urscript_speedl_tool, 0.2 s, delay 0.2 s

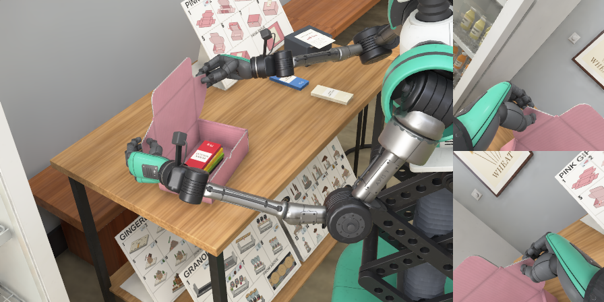R -116 855 1412, -83 17 -54, -55 0 84, 7, tips 15 34 125, 21 54 126, 4 56 125, -12 56 122, -27 59 109. L -246 857 1134, -12 17 98, 99 1 12, 7, tips 15 -34 125, 21 -59 125, 4 -54 125, -13 -57 122, -27 -59 109. Base. Camera 1040, -4 62 79, 100 6 0

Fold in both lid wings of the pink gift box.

speedl(in_tool([0.000, 0.000, 0.000, 0.00, 0.00, 0.00]), a=5) # right
rq_move(255) # right
set_thumb([0.008, 0.058, -0.014]) # right
set_index([0.001, -0.018, -0.008]) # right
set_middle([0.000, 0.009, -0.004]) # right
set_ring([0.000, -0.005, 0.001]) # right
set_little([0.000, -0.018, 0.000]) # right
speedl(in_tool([0.000, 0.000, 0.000, 0.00, 0.00, 0.00]), a=5) # left
rq_move(245) # left
set_thumb([0.000, 0.000, 0.000]) # left
set_index([0.000, 0.016, 0.001]) # left
set_middle([0.000, -0.011, 0.002]) # left
set_ring([0.000, 0.000, 0.000]) # left
set_little([0.000, 0.008, 0.000]) # left
set_base([0.000, 0.000, 0.00])
